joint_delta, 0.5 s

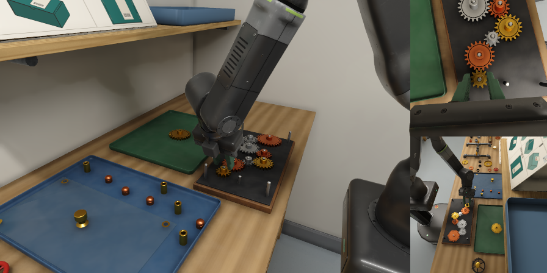R joints -10 47 111 -41 38 143, 464 -68 60, -5 -42 -91, -99 11 0, 30. Torso joints 465. Camera 263 483 428, 38 -81 -45, -90 -44 4

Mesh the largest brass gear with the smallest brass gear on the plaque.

R576496372590553293500
